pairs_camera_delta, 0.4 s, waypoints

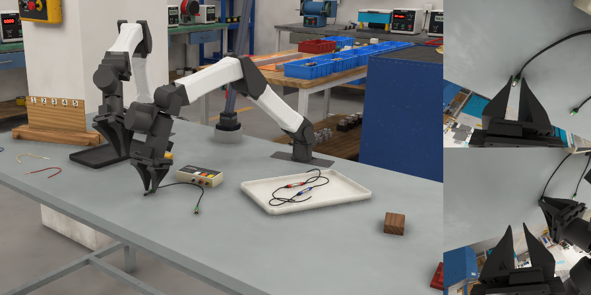R -274 13 1477, 8 96 -28, 91 -19 -37, 24. L -188 108 1419, -26 96 6, 92 27 -29, 19. Camera 564, 1 -95 -31

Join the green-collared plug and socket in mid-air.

R: position x=+4 y=+5 z=-9 rotation rx=+0.3 ry=+0.8 rz=+0.1 grip=-1 | L: position x=+5 y=-18 z=-6 rotation rx=+0.7 ry=+0.0 rz=-0.9 grip=+5
